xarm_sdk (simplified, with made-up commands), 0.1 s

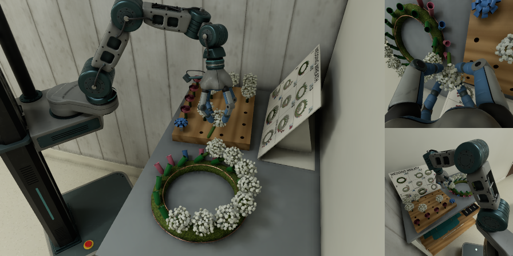R 464 -452 152, -14 -37 -92, 98 5 -17, 47, tips 0 -30 157, 32 0 157, 0 36 157, -32 0 157. Base. Camera -19 -1117 796, 38 66 -65, 86 -51 -2
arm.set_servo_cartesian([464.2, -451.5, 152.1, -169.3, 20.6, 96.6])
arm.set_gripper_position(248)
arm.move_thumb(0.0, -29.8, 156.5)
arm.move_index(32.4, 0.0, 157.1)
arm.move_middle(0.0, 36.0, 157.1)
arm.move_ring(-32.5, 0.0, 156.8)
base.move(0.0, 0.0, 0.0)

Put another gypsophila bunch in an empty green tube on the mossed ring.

arm.set_servo_cartesian([418.9, -469.5, 143.4, -160.6, 19.9, 97.6])
arm.set_gripper_position(169)
arm.move_thumb(0.0, -15.8, 150.7)
arm.move_index(10.2, 0.0, 147.9)
arm.move_middle(0.0, 12.8, 148.4)
arm.move_ring(-11.1, 0.0, 147.7)
